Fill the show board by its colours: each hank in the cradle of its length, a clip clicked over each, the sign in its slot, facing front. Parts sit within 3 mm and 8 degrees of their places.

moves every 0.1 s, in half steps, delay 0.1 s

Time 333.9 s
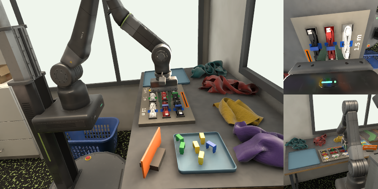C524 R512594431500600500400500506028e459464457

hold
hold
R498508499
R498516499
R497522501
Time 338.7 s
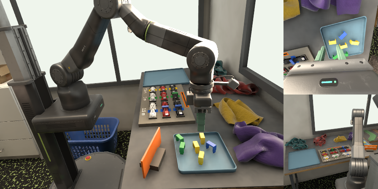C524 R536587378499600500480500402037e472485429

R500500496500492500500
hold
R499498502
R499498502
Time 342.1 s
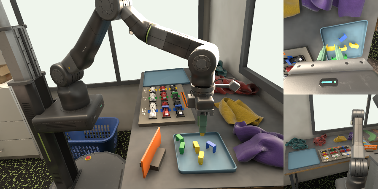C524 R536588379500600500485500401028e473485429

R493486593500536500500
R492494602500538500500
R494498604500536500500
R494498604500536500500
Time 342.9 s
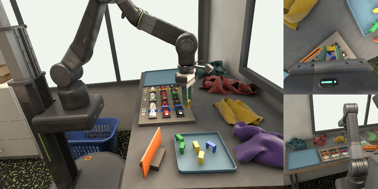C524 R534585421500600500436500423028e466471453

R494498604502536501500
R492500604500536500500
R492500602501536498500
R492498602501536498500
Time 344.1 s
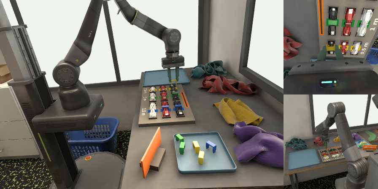C524 R530586485500600500400500496028e460466484

R498502516500510500500
R497500508
R497500501503502499500
R498498499
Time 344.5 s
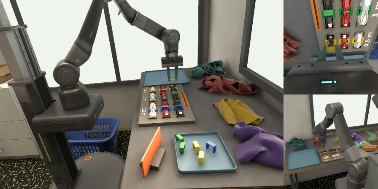C524 R530587490500600499400500505028e460467487

R499498497500500500500
R498498499
R498500499
R498508499
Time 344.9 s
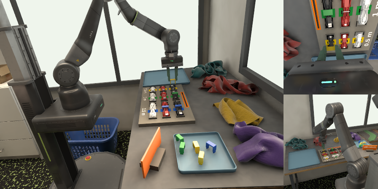C524 R530587490500600500400500505028e460467486

R499518497
R499524497
R499522497
R498518499
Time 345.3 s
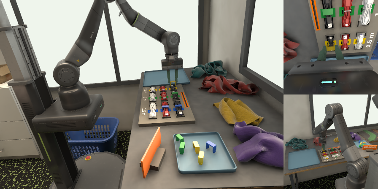C524 R530590490500600500400500505028e462468487

R498514499
R498510499
R498508499
R498506499
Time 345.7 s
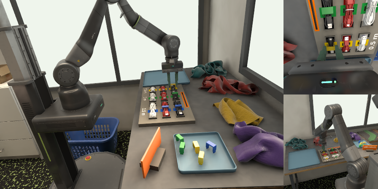C524 R530594490500600500400500505028e464470487

hold
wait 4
R499498497
hold
R499498497
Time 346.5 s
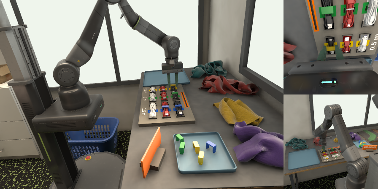C524 R530595490500600500400500505028e465471488

hold
hold
R499508497
R499516497
R499522497
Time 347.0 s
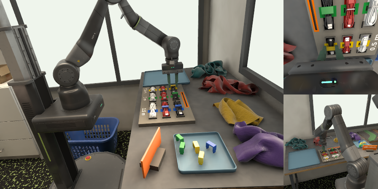C524 R530596490500600500400500505028e465471487

R499530497
hold
R499530497
hold
hold
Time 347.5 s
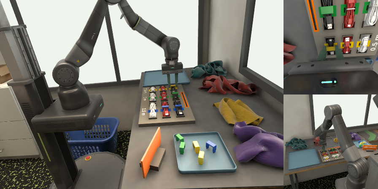C524 R530596490501600500400501505028e466471488

R499520497
R499512497
R499504497
R499500497
R499498497
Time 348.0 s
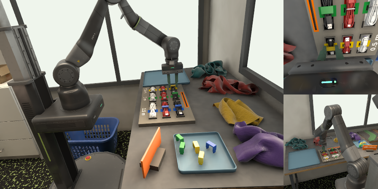C524 R530596490500600500400500505028e465471488

R499496497
hold
hold
R499496497500500500511
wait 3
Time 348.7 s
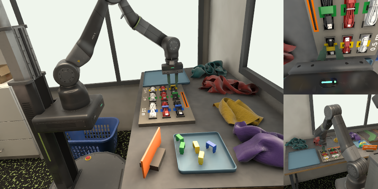C524 R530596490500600500400500505028e465471488

hold
hold
R498492499
R499480497
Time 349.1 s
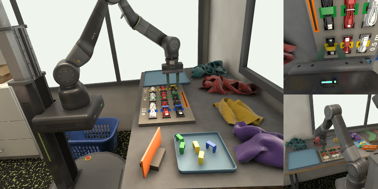C524 R530595489500600500400500505039e465471487

R500468489500502500500
R501462475500508500500
R502466448500514500500
R505480417500518500500
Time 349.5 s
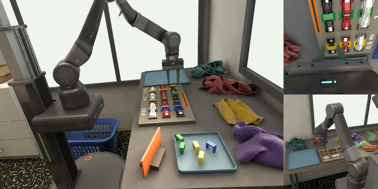C524 R530589485500600500400500509039e462468485

R508490398500520500500
R508496392500522500500
R507498389498522499500
R507500389498522499500
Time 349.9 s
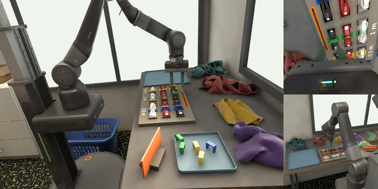C524 R532587466500600501403500523039e463467475

R506498391500522500500
R508498392500522500500
R507500389498522499500
R507500389498522499500
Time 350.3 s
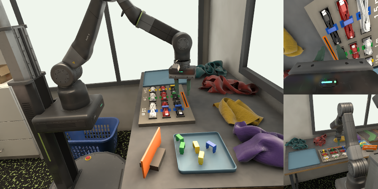C524 R534587439500600500409500541039e466469463

R508498392500522500500
R508498392500520500500
R508498390498520499500
R506500391498522499500
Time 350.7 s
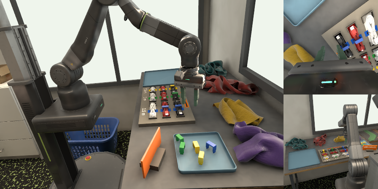C524 R536587414500600501417500555039e469474450

R508500392498522499500
R508498392500522500500
R507498394500522500500
R506500398498522499500
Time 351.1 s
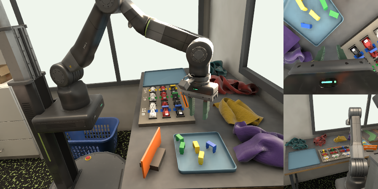C524 R538587393500600501426500567039e472481437

R506502408498520499500
R505502423498518499500
R504502442498516499500
R503500458500514500500
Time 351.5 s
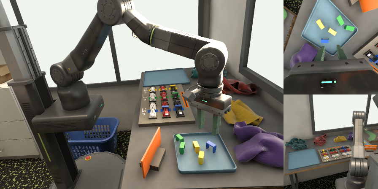C524 R540588370500600500439500579039e475490426

R501500475500508500500
R500500487498504499500
R499498497
hold
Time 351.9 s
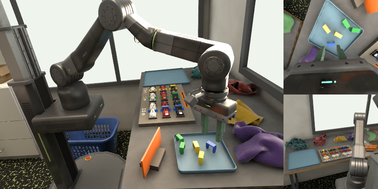C524 R540588365500600500443500582039e476494422

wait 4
R499498504
hold
R499498504
hold
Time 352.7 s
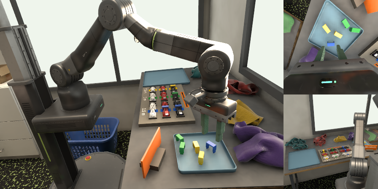C524 R540588365500600500443500582039e476494422

hold
R499504502500502500500
R499512502500504500500
R499522504500504500500
R499526504500504500500
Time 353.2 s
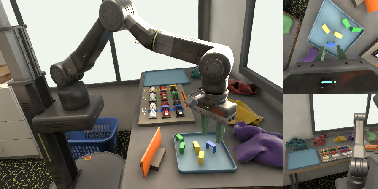C524 R541590365500600500444500583039e476495422

R499528502
R497528501500500500461
R497518501
hold
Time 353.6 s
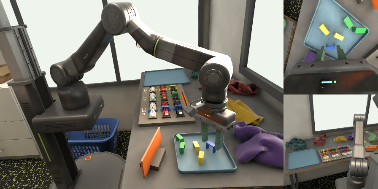C524 R541597365499600500446500584039e478498421

R499498502
hold
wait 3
R497484501
R497468503
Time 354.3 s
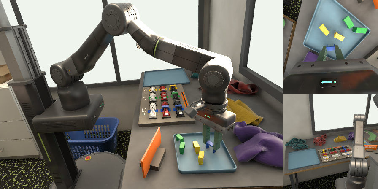C524 R541597365499600500446500584028e478498421

R495452509501496498500
R487448519500490500500
R471458543500482500500
R459474566500474500500
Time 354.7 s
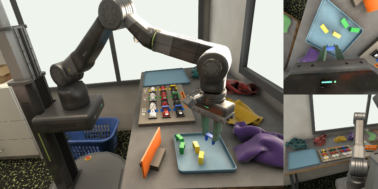C524 R539588367500600500443500582028e475492423

R449486579500470500500
R445494586500468500500
R442498587500468500500
R442498587500468500500
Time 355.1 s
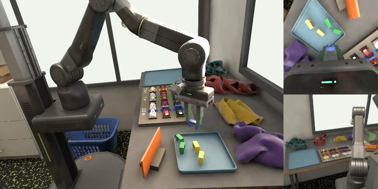C524 R531585381500600500428500570028e467478433

R442498587499468502500
R443498590501468503500
R443498590502468501500
R442498587500468500500
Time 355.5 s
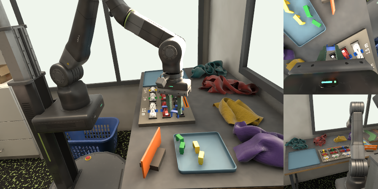C524 R517585403500600500412500547028e458467444

R444500584500468500500
R448502579502468501500
R455504569502470501500
R462504558500474500500
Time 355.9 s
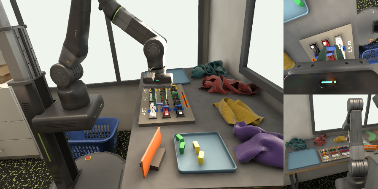C524 R505585421500600500403500524028e450459453

R471504543500480500500
R481504529500484500500
R490502516502490501500
R495500507
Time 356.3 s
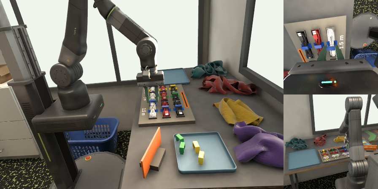C524 R498587431500600500400500507028e446456458

R497500503500500500500
hold
hold
hold
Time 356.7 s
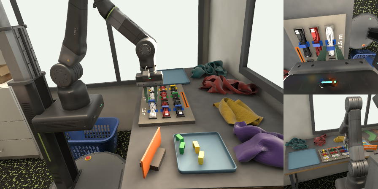C524 R498587432500600500400500505028e446456459

hold
hold
R499500497
hold
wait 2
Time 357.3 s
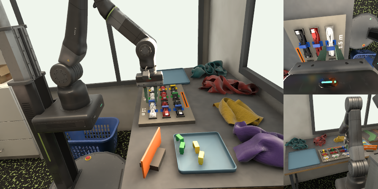C524 R498587432500600500400500505028e446456458

R499508502
R499518502
R497524501
R497522501
R497518501
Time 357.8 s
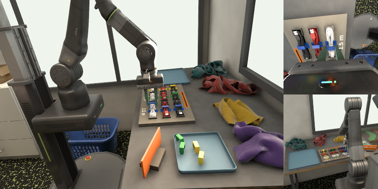C524 R498591432500600500400500505028e449458458

R497514501
R498512499
R498510499
R497506501
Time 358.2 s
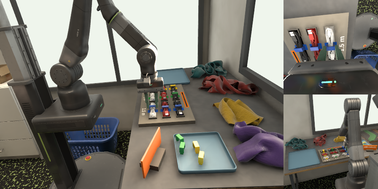C524 R498594432500600500400500505028e451460457

hold
hold
hold
R500506500
R500516500
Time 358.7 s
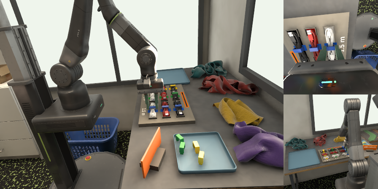C524 R498595432500600500400500506028e452460457

R498524499
R497532501
hold
hold
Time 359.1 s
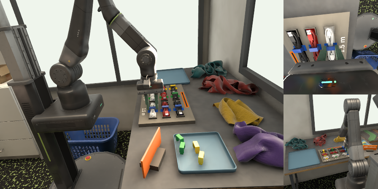C524 R498596432501600500400501505028e453460457

R498528499
hold
R498526499
R498520499
R498512499
R498504499
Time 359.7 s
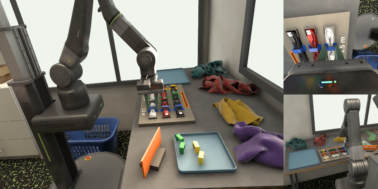C524 R498596432501600500400501506028e453461457

R498500499
R498498499
R498496499
hold
hold
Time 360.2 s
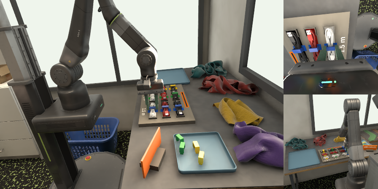C524 R498596432500600500400500506028e453460457

R500496500500498500510
hold
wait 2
R497492501
R497480501
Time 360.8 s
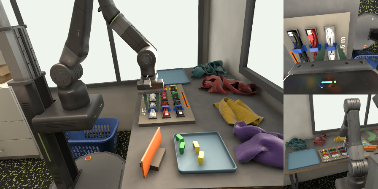C524 R498596432500600500400500505038e453460457

R500468494500506500500
R504462482500514500500
R510466467500522500500
R519478449500530500500
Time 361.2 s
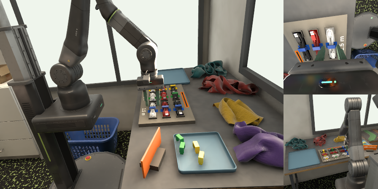C524 R498590430500600500400500510038e448458457

R525492439500536500500
R526498435500536500500
R524498434500536500500
R525498432500536500500
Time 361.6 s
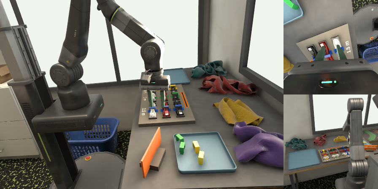C524 R504587417500600500406500534038e451460451

R524500434498534499500
R526500435498534499500
R526498435500536500500
R524498434500536500500
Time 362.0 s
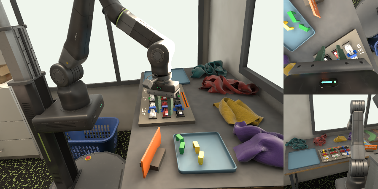C524 R509587404500600500417500556038e455465443

R523500436498534499500
R525500439498534499500
R521502444500534500500
R517502453500532500500
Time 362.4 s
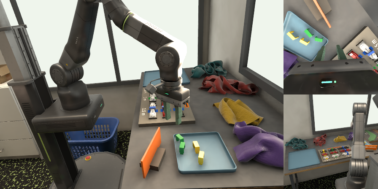C524 R515587390500600500435500576038e460471435

R513502464498528499500
R509500476498520499500
R506500485498514499500
R502500494
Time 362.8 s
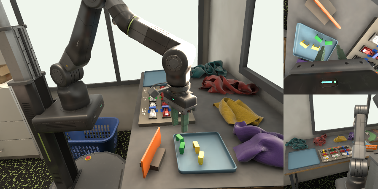C524 R519588380500600500454500589038e463475430

R501498498500502500500
hold
hold
hold
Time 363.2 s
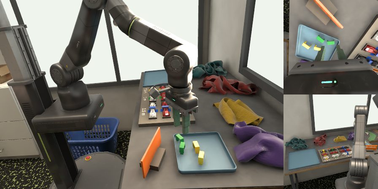C524 R520588378499600500459500591038e463476429

hold
hold
R499498504
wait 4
R497498503
hold
